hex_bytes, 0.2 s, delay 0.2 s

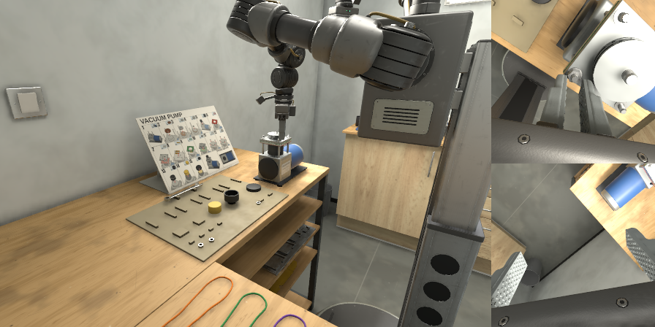R 376 -88 1179, -1 100 0, -91 -1 -41, 110. L 136 246 993, 0 100 0, 21 0 98, 15. Base. Camera 444, 0 34 94, 100 0 0

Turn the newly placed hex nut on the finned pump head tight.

8008008008008008000008177FE82A8017FD7E6DC6800800800
